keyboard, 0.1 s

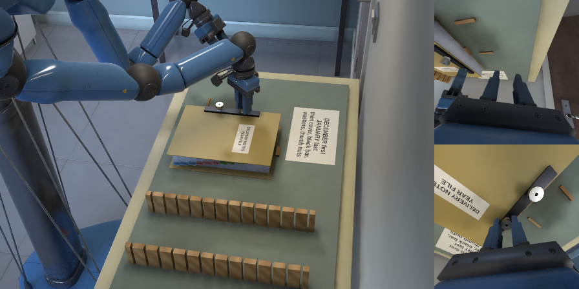R 17 1117 1372, -1 100 0, -60 -1 80, 23. L -27 1067 1592, 55 77 -34, 53 0 85, 31. Base. Camera 1214, -4 68 73, 100 6 0

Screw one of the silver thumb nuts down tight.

R> z13
